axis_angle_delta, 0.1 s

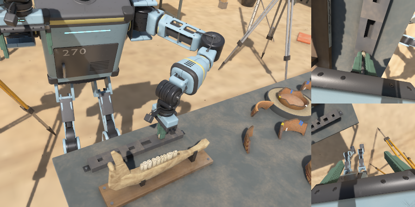R 326 -207 1162, 0 0 -100, 0 -100 0, 110. L 484 205 841, -1 0 -100, -99 -14 1, 9. Camera 1111 -160 1571, -69 36 -62, 38 92 11

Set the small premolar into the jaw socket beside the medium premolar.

left position: 0.0 0.0 0.3; gripper: 0.0
